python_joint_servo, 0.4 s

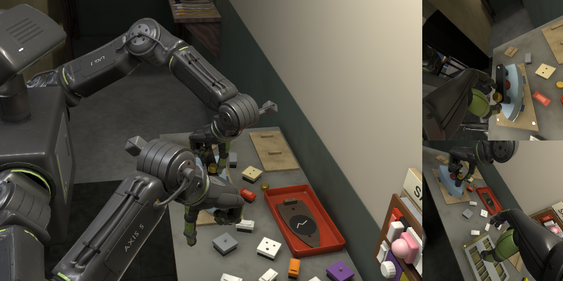R joints 129 78 -95 120 108 -78 11, 380 -275 211, 0 0 -100, 82 57 0, 68, tips 15 5 125, 24 88 126, 6 89 126, -10 40 66, -21 39 59. L joints 124 -9 -123 67 133 -112 172, 437 17 134, -1 0 -100, 40 -91 -1, 37, tips 15 -21 124, 23 -72 125, 6 -72 125, -10 -41 66, -21 -39 59. Torso joints 269. Base. Camera 271 -856 782, 15 82 -55, 99 -16 3
right.servo_j([2.249, 1.364, -1.651, 2.092, 1.879, -1.363, 0.199])
right.gripper.move(0.068)
right.move_thumb(0.015, 0.005, 0.125)
right.move_index(0.024, 0.088, 0.126)
right.move_middle(0.006, 0.089, 0.126)
right.move_ring(-0.010, 0.040, 0.066)
right.move_little(-0.021, 0.039, 0.059)
left.servo_j([2.165, -0.152, -2.139, 1.170, 2.318, -1.952, 3.009])
left.gripper.move(0.037)
left.move_thumb(0.015, -0.021, 0.124)
left.move_index(0.023, -0.072, 0.125)
left.move_middle(0.006, -0.072, 0.125)
left.move_ring(-0.010, -0.041, 0.066)
left.move_little(-0.021, -0.039, 0.059)
torso.move(0.269)
base.move(0.000, 0.000, 0.000)

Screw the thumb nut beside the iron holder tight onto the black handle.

right.servo_j([2.248, 1.363, -1.652, 2.093, 1.877, -1.361, 0.200])
left.servo_j([2.251, -0.263, -2.432, 1.098, 2.637, -1.859, 3.005])
left.move_index(0.023, -0.073, 0.125)
left.move_ring(-0.010, -0.041, 0.065)
left.move_little(-0.022, -0.039, 0.060)
torso.move(0.270)
